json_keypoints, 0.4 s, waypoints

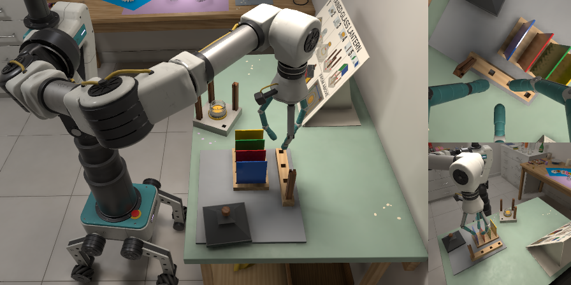R 642 -187 1042, 0 0 -100, -17 99 0, 31, tips 0 -22 200, 18 11 199, -19 11 200. Base. Camera 580 -836 1705, -12 68 -72, 99 12 -4
{"arm": {"points": [641.6, -186.9, 1161.6, 646.0, -212.0, 1041.7, 637.3, -162.2, 1041.6], "thumb": [0.0, -22.1, 199.9], "index": [18.2, 10.5, 199.0], "middle": [-19.0, 11.0, 199.7]}, "base": [0.0, 0.0, 0.000]}

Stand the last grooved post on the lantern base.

{"arm": {"points": [670.9, -248.2, 1138.6, 673.8, -272.9, 1018.6, 668.1, -223.0, 1018.7], "thumb": [0.0, -22.0, 199.9], "index": [18.1, 10.6, 199.0], "middle": [-19.1, 11.2, 199.8]}, "base": [-0.1, 0.0, 0.000]}
